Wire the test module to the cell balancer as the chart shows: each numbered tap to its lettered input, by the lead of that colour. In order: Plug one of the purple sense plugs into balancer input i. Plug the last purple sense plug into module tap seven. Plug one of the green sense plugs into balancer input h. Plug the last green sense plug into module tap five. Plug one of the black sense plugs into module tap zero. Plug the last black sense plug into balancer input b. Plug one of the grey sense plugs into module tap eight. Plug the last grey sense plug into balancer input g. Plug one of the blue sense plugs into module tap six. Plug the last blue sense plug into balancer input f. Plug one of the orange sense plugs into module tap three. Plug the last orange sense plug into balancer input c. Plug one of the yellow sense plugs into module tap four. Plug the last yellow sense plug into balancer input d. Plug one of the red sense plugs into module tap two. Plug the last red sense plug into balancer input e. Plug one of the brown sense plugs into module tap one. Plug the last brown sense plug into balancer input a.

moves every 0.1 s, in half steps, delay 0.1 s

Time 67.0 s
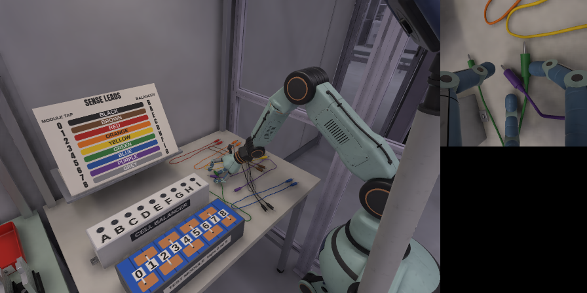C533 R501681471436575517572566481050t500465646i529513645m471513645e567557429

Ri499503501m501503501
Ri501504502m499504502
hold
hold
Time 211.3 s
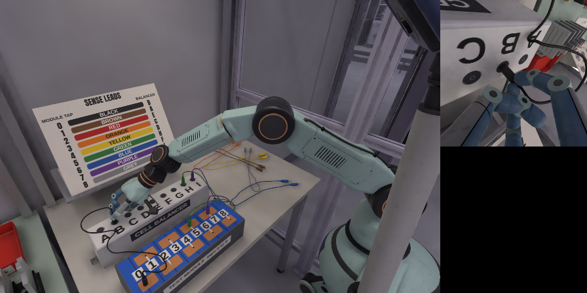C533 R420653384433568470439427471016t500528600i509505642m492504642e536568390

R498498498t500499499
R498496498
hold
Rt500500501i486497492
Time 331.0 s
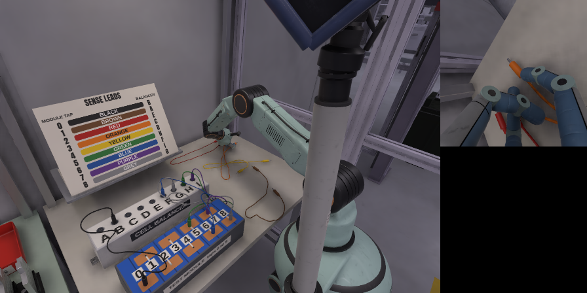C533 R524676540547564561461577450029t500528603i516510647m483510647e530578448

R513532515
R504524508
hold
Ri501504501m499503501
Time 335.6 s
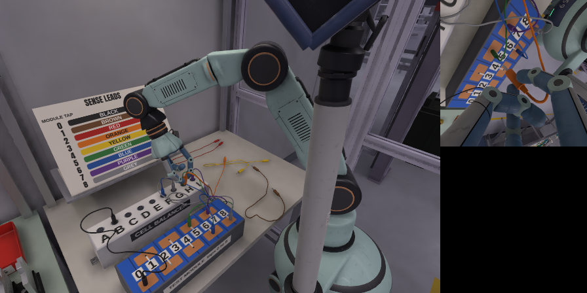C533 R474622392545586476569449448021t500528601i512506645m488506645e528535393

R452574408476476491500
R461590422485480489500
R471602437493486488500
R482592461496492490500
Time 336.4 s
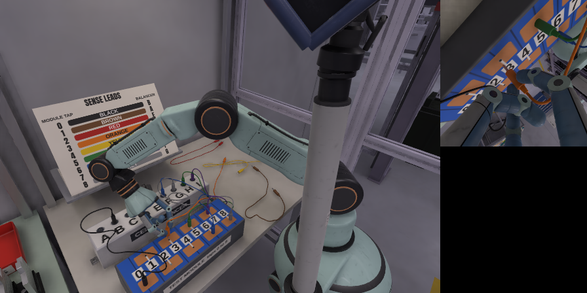C533 R464651370562575474569433471021t500528601i512506645m488506645e501562385

R500500500
hold
R500500500
R500504502498500498500
R500508504496500496500
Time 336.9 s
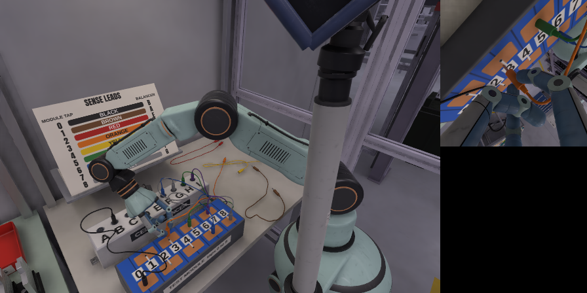C533 R464651370562574474569433471021t500528601i512506645m488506645e501562385

R498508502
R500508500
R500510500
R500514500
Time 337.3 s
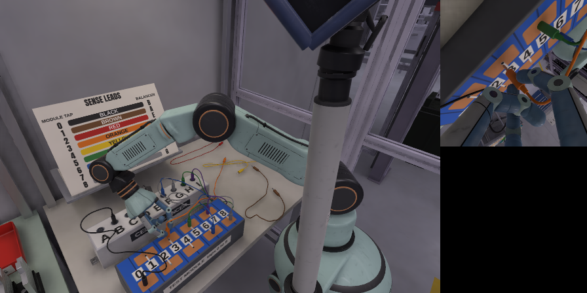C533 R463653370563573473567432472020t500528601i512506645m488506645e500564385

R500516500
R500514500
R500512500
R500510500
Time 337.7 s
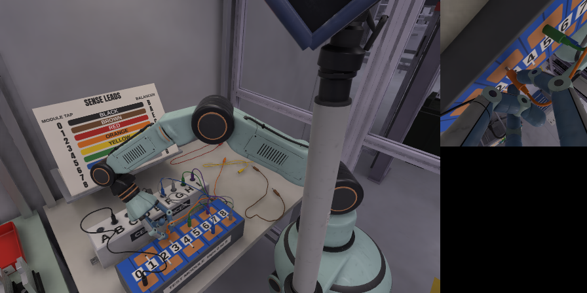C533 R463655370563573473567431472021t500528601i512507645m488507645e499566385

hold
hold
hold
hold
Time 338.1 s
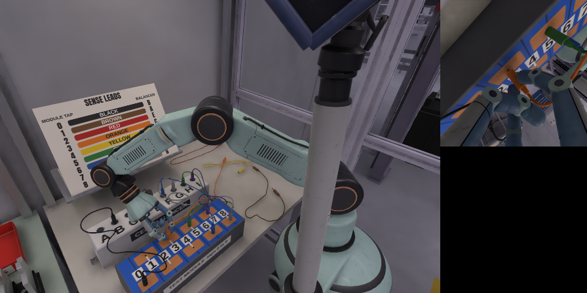C533 R463656370563573473567432472021t500528601i512507645m488507645e498567385

Rt500499499i506503500m495503500
Ri507504499m493504499
Ri507504499m493504499
Ri505503500m495503500
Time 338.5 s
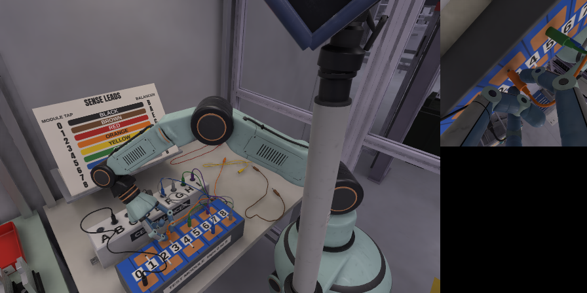C533 R463657370563573473567432472027t500527600i517510644m484510645e498567385

Rt500501501i500500502m499500502
Ri498499502m501499502
Rt500501502
Ri498499501m502499501
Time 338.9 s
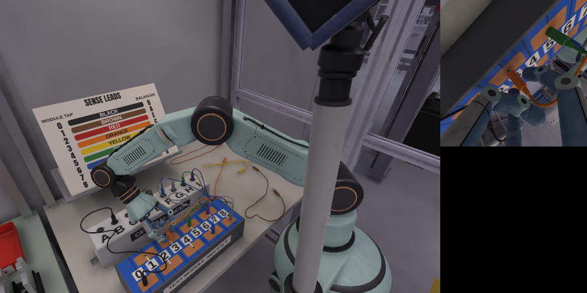C533 R463657370563573473567432472031t500528601i518511646m482511646e498567385

hold
Rm501499500
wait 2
R502492500
R502484500
R502482500
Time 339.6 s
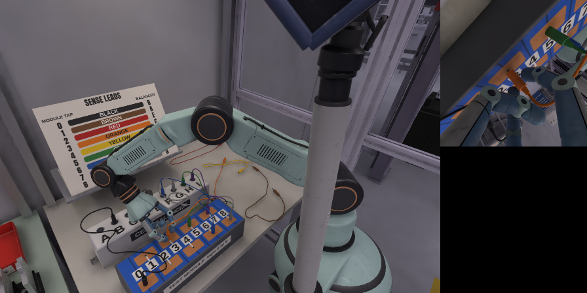C533 R464656370563573473567432472029t500528602i517510647m483510647e499566385

R502484500
R500488500
hold
hold
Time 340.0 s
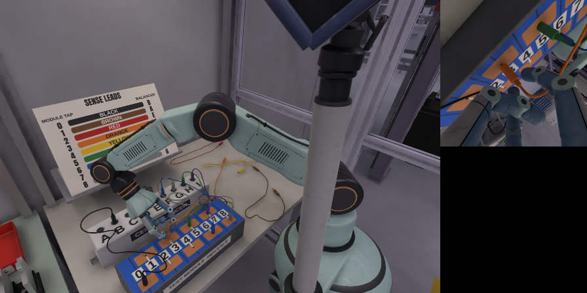C533 R464653370563573473567432472029t500529602i517510647m483510647e500564385

hold
Ri488493496m512493496
Ri485491492m515491492
Ri486491491m515492491
Ri486492490m514492490
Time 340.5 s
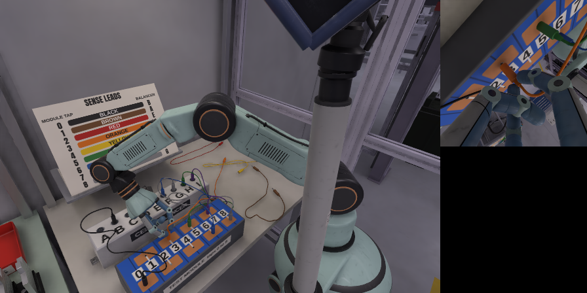C533 R464653370563573473567432472017t500528602i510505644m491505644e500564385

Ri485494490m515494490
Ri484497490m516496490
R498502500t500500498
hold
Rt500499498
hold
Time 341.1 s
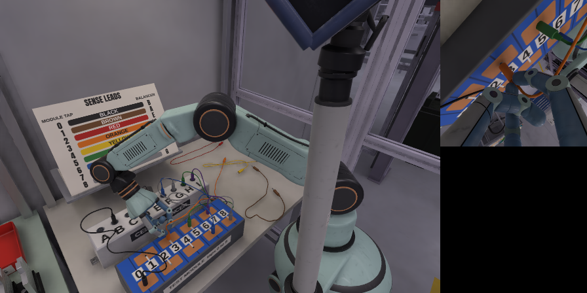C533 R464653370563573473567432472015t500528600i509502642m491502642e500564385

hold
R500508500
R502514500
R502520498
R500524498
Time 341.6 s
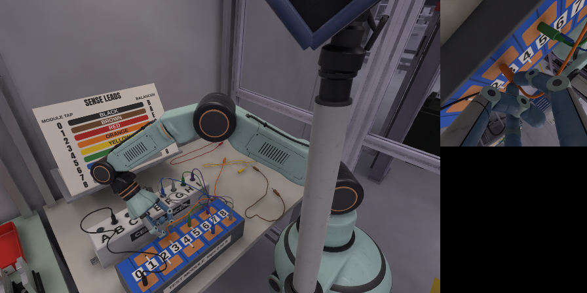C533 R464654370563573473567431472015t500527600i509504642m491504642e500564385

R500522500
hold
R502504500t500500499
R502494500
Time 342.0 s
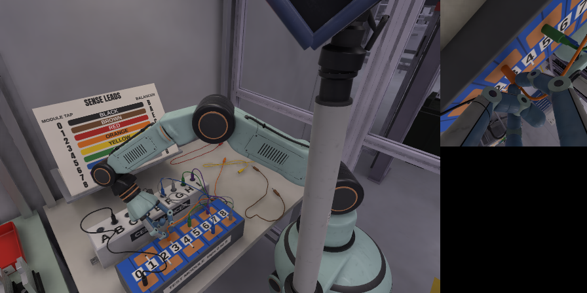C533 R464655370563573473567431472016t500527600i509506642m491506642e499566385

R502494500
Rt500500501i484496491m516496491
hold
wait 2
Rt500501502i507504499m493504499
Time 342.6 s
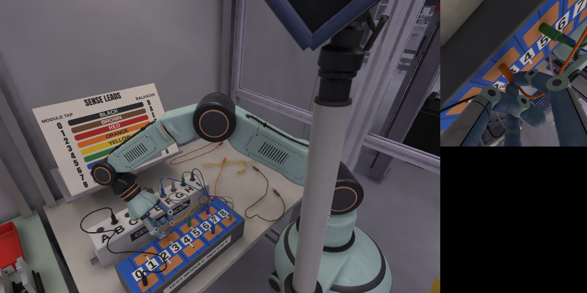C533 R465654370563573473567432472014t500527600i508503642m491503642e500564385

hold
Rt500500499m493504499
Ri510506502m491506502
Ri505504504m495504504
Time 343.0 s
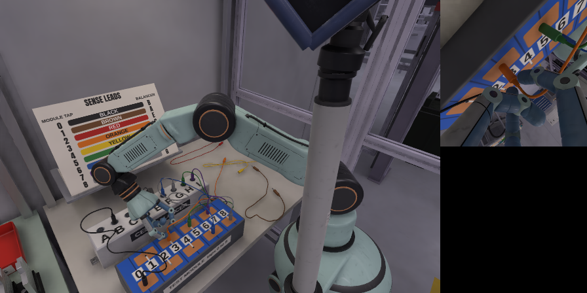C533 R465654370563573473567432472024t500528600i515507641m485506641e500564385

Ri500502503m500502503
Ri497500502m503500502
Rt500500501i498500502m502500502
Rt500500502i499500502m501500502
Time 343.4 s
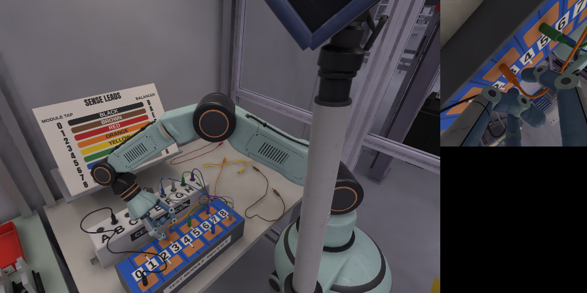C533 R465654370563573473567432472028t500528599i517510644m483509645e500564385

hold
Rt500501502
hold
R500496502
R497476518504504504500
R500456538510508508500
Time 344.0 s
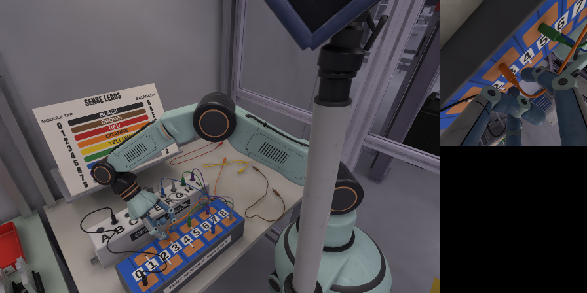C533 R464653370563573473568432472029t500529602i516510646m483510646e500564385

R517454563526514507500
R534462587544518504500
R542474592554520502500
R544484586556520502500
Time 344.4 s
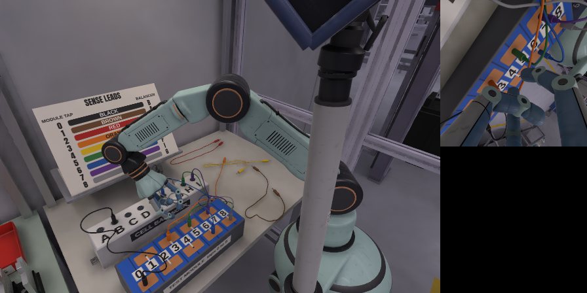C533 R469645386557581485566444449029t500529602i516510646m483510647e508553389

R544490582556516504500
R543496578556514504500
R543500578558514505500
R543502576556512510500
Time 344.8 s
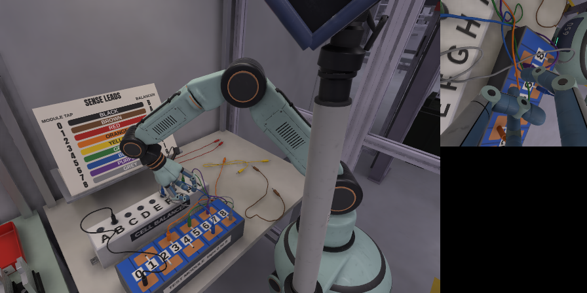C533 R479643404554583512558473423029t500529602i516510646m483510647e516544390

R545504578557508512500
R548508582557508514500
R550512586555506518500
R552514592553506522500
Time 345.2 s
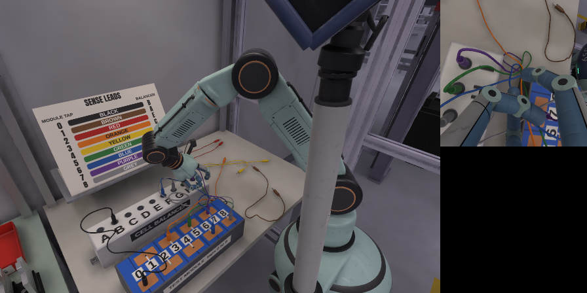C533 R489644423549577542552513416029t500529602i516510646m483510647e522539391

R554516598549506526500
R554520602545506530500
R555524604540508534500
R551528606534510537500
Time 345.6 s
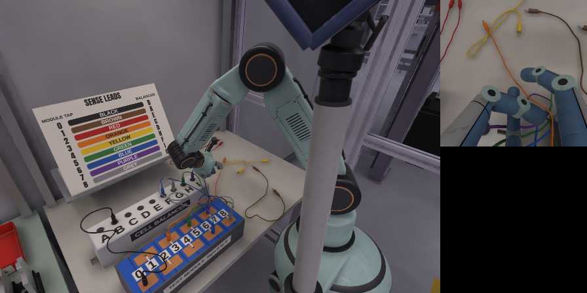C533 R501648445537567565541550424029t500529602i516510646m483510647e527536395

R549530608528514539500
R545534608522516539500
R537540606516516537500
R529550607512516538500
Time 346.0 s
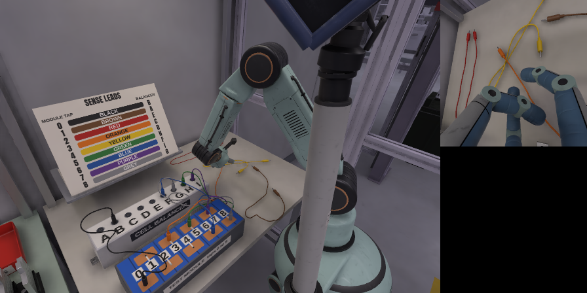C533 R511654469527563573516572432029t500529602i516510646m483510647e530537405

R513558604510516536500
R498564594507512532500
R483560569505506524500
R474550543503502514500
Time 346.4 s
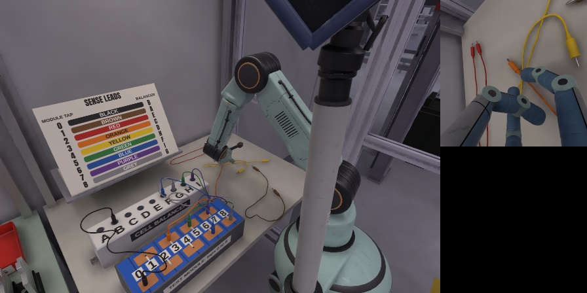C533 R513667490520564574490577437029t500529602i516510646m483510647e528546420

R479528521
R492510506
R500502500500498502500
hold
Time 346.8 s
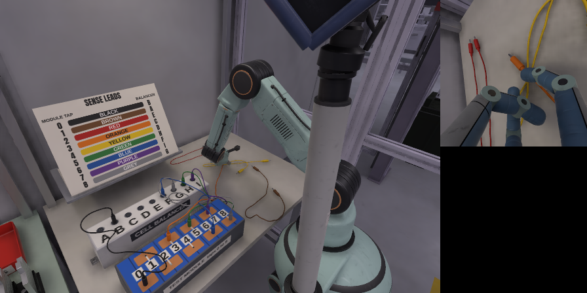C533 R509672494517564575487577437029t500529602i516510646m483510647e525552425

hold
R500504510
R505508520
R507514528
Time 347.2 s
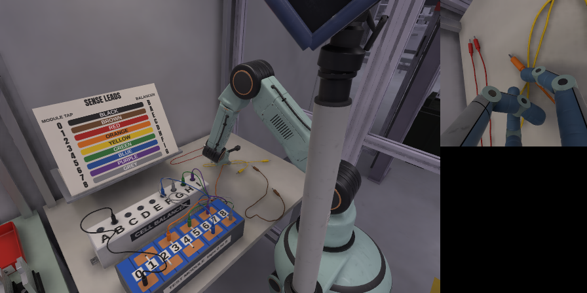C533 R509672495516564575487577437029t500529602i516510646m483510647e526553425

R507520532498498500500
R507526528
R507530524498498502500
R503528516
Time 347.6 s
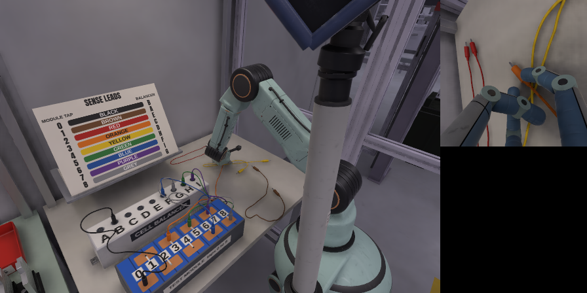C533 R511677501516565574487576436029t500529602i516510646m483510647e526556430

R502522508
R500512502
Ri501502501
R500504502
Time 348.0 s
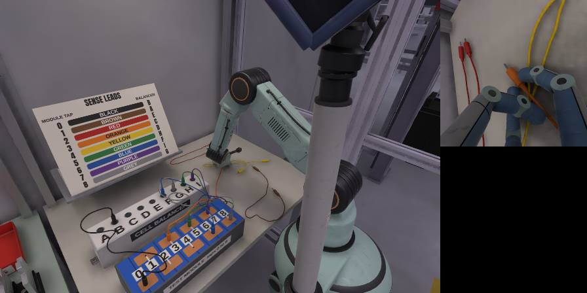C533 R511681503515565574487576436027t500529602i516507645m483509646e525560432

Rm501502501
Ri492498500
Ri485494491m505499500
Ri485494491m515492492
Ri485493490
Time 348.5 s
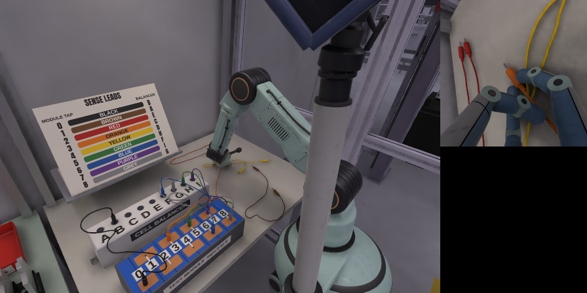C533 R512681503515565574487576436022t500529602i510504644m485508646e525560433

Ri485496490
Ri483499490m513496494
Rt500499498i484501491m513497494
hold
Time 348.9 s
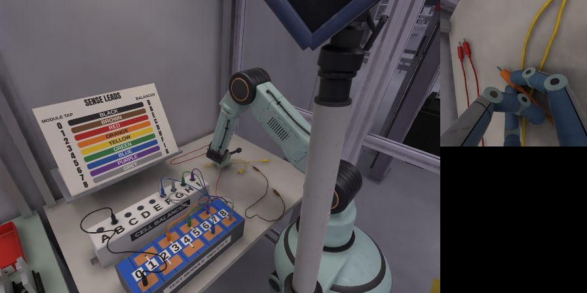C533 R512681503515565574487576436019t500529602i508499641m486504645e525560433

Rt500499498
hold
hold
R500470496502498502500
R500434492504500506500
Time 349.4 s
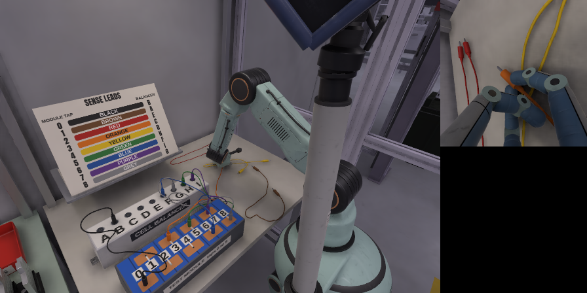C533 R512681503515565574487576436018t500528600i508499641m486504645e525560433

R503408480507506514500
R503394468511514522500
R498394456513522531500
R496402446514530539500
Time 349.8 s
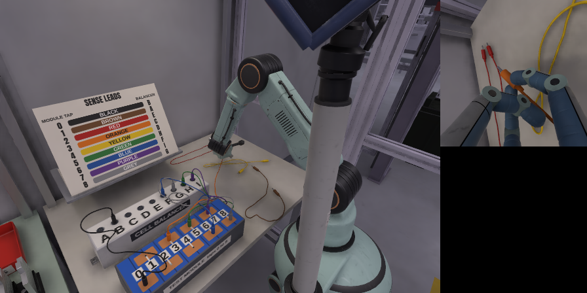C533 R512663499512562577477577441018t500527600i508499641m486504645e532546424

R493416440514534543500
R489426436514532545500
R485434435512532548500
R483438433510532550500
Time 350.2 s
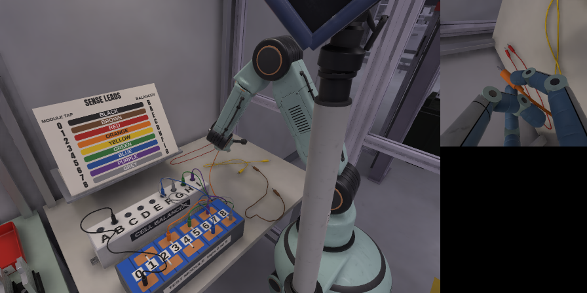C533 R510643486510557581441569458018t500528600i508499641m486504645e539533410

R481446433508530548500
R479452431508528550500
R477458431506528550500
R475460433504528550500
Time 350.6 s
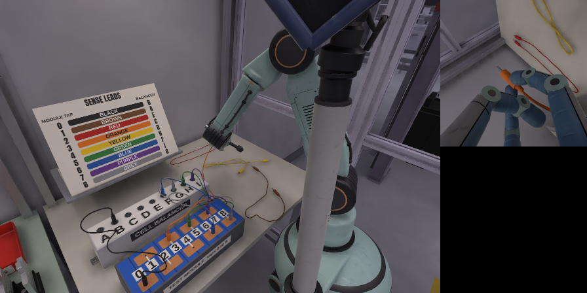C533 R506631471507554584413544479018t500528600i508499641m486504645e546526398

R473464433504528550500
R471468431502528552500
R469472431500528552500
R467472433500528550500
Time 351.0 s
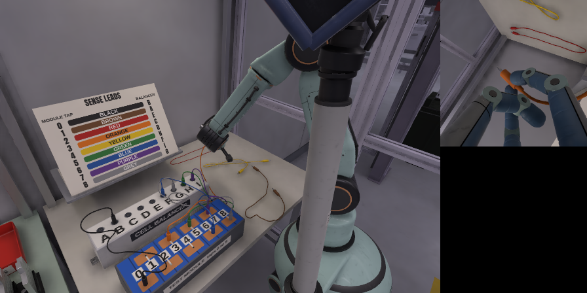C533 R500623456504554584400507500018t500527600i508499641m486504645e551522391

R463474434498528550500
R461476434496528550500
R461480434496530548500
R459482434494530548500
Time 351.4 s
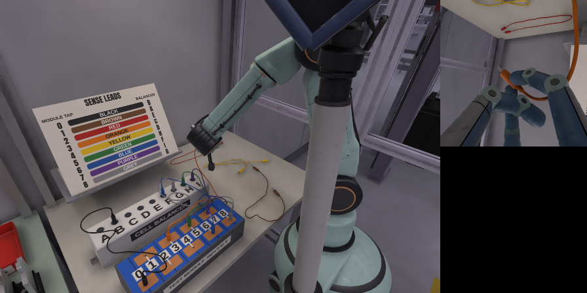C533 R492617442500555584407470520018t500528600i508499641m486504645e553521387

R455484432494530548500
R455486432492532546500
R453488434492532544500
R449490434492534544500
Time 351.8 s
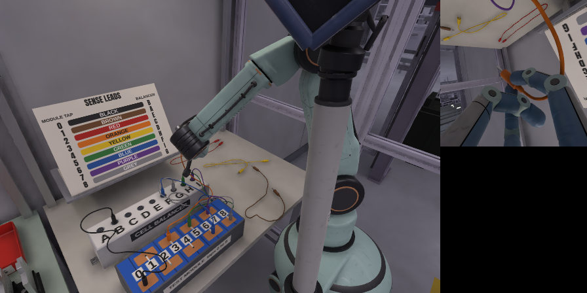C533 R483613427499558581431441542018t500527600i508499641m486504645e550522383

R443492432490536544500
R439496431490536544500
R437500431490538542500
R431504431490538540500
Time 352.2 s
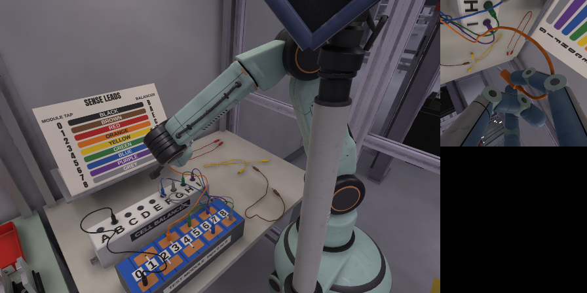C533 R471612412500563577467427560018t500528600i508499641m486504645e542525379

R423510431490538540500
R415518432490538538500
R407530436491526528500
R405542444493512518500
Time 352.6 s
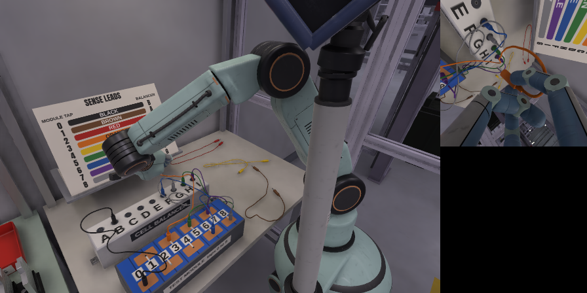C533 R454614397502569572509428569018t500528600i508499641m486504645e527533372

R406560460497504512500
R413578478500502506500
R430596499502502500500
R448606512502504496500
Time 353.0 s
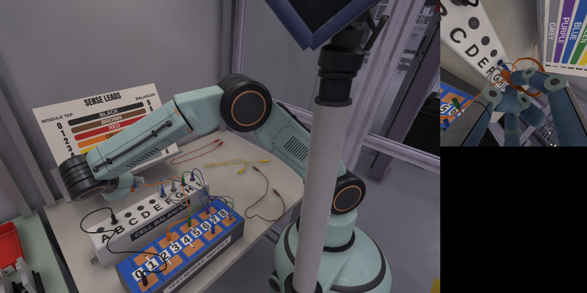C533 R434626388501571570521431569018t500527600i508499641m486504645e510549366

R471594515502502494500
R486570511502500494500
R496540506
hold
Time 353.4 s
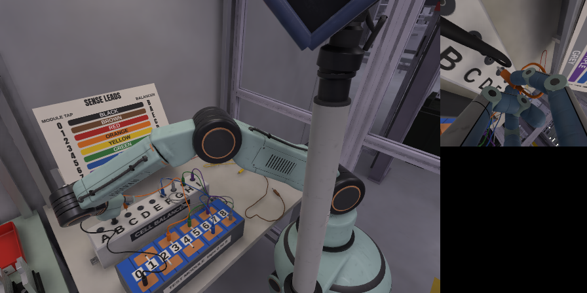C533 R426646390506570571521430568018t500528600i508499641m486504645e499566364

hold
hold
R502490500500480500500
R504482500500460502500
